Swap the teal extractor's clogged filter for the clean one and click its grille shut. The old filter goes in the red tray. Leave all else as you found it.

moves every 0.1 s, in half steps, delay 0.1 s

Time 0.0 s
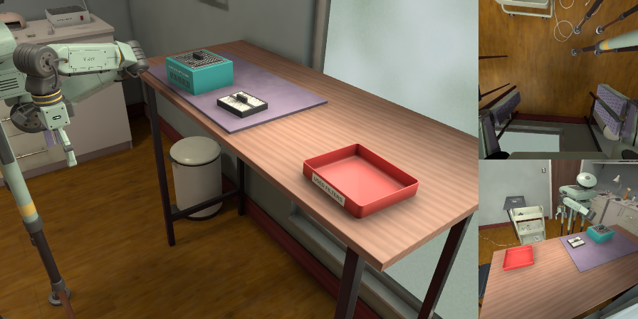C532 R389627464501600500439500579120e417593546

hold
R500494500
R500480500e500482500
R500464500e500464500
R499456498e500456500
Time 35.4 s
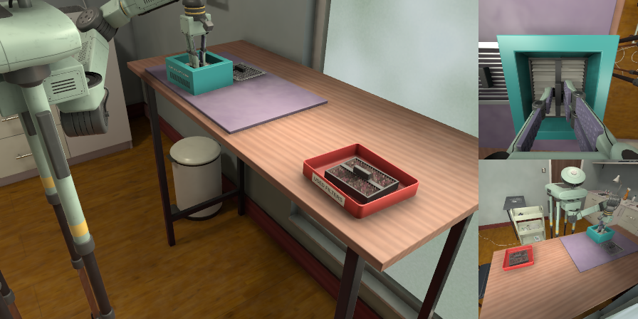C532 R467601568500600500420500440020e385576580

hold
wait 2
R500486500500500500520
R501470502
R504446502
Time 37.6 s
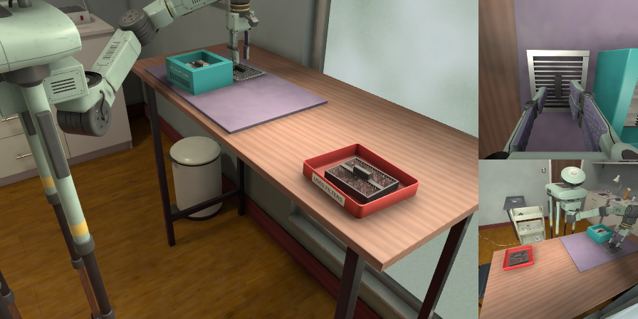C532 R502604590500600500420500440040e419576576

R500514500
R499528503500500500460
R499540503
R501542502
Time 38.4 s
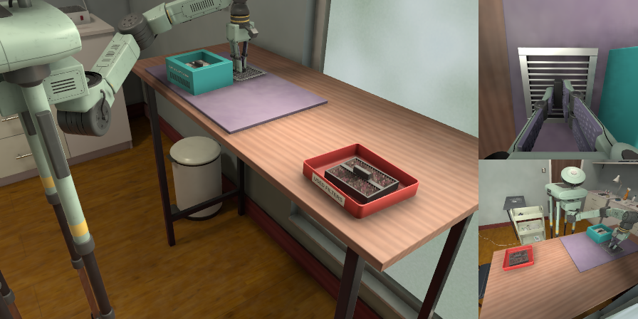C532 R502613590500600500420500440014e417580579

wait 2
R500498500
R500496500
R500484500
R502466499
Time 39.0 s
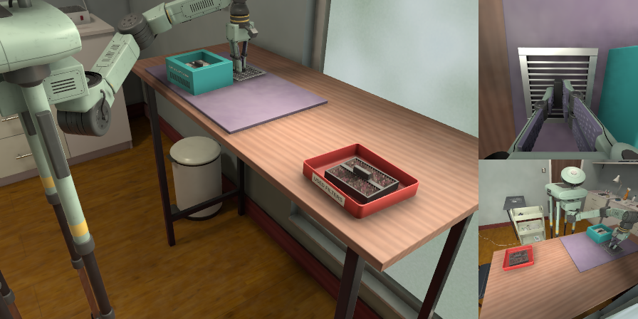C532 R501612590500600500420500440014e417580579

R502440499
R497416499
R493410495
R482416489
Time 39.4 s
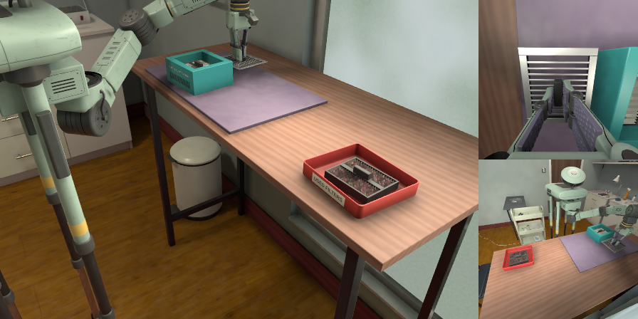C532 R501597590500600500420500440014e421573573

R460446475
R435472459
R417490448
R410498443
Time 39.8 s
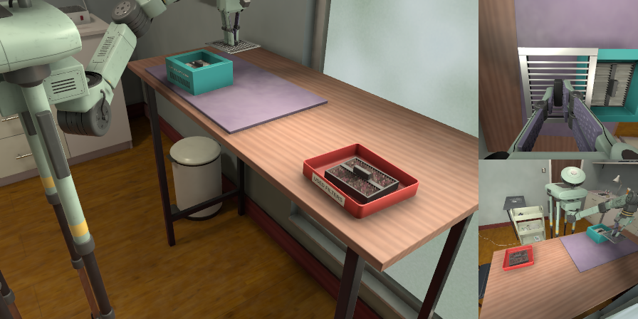C532 R491587583500600501420501440014e408568574

R407506443498500501500
R414508446e408498504
R435508459
R456508472
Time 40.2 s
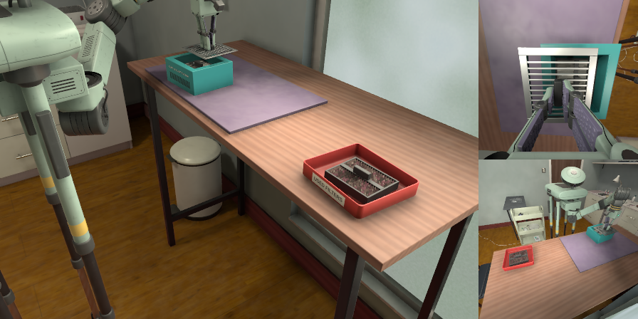C532 R472588571501600501420501440014e389567576

R475506484
R488502491
hold
hold
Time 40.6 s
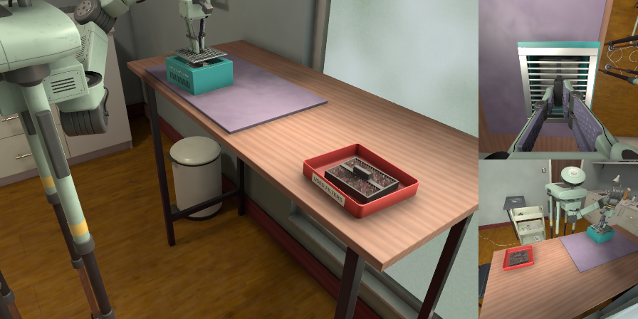C532 R467589568500600500420500440014e386568576

hold
R498508501
R498516501
R498520501
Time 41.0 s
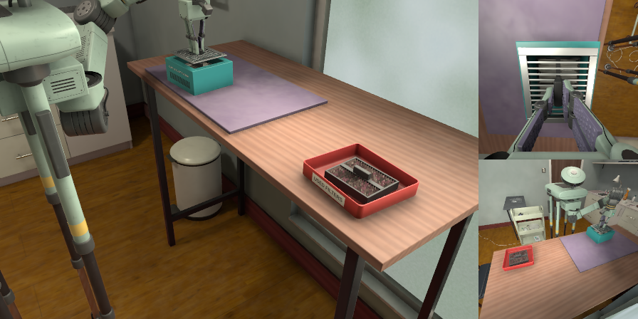C532 R467591568500600500420500440014e386569576

R500520500
R500520500
R500520500
R500520500
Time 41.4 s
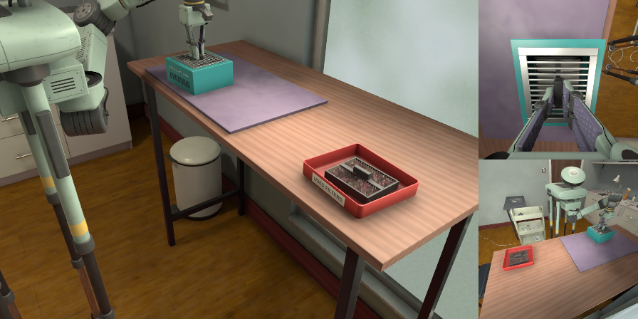C532 R467594568500600500420500440014e385570577

R500526500
hold
R500524500498500501500
hold
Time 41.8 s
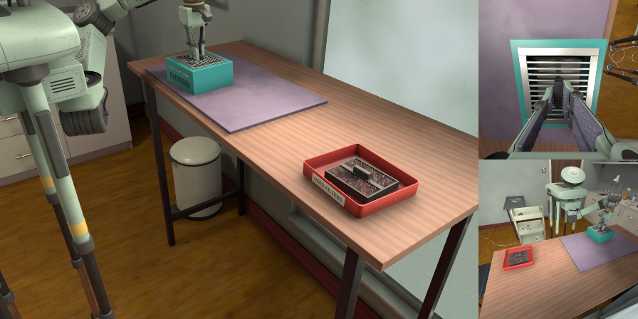C532 R467595568501600501420501440014e384571577

hold
R501508502
R501498502
R500496500
hold
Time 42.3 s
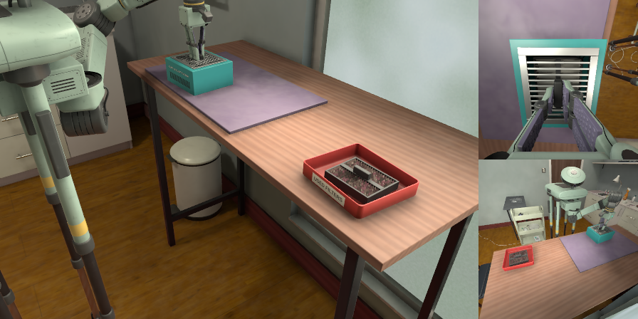C532 R467595568500600500420500440014e385571577

hold
R500496500500500500510
hold
hold
hold
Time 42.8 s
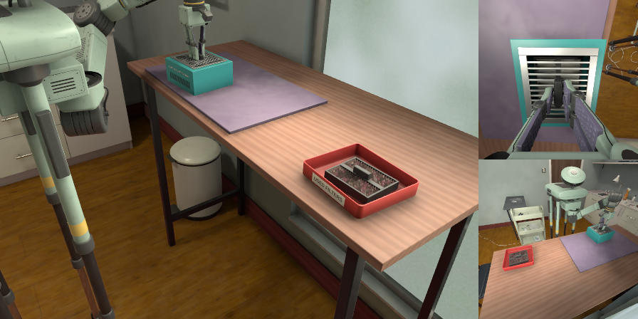C532 R467594568500600500420500440024e385570577

R500502500
hold
R500496500500500500516
R500484500
R502472496
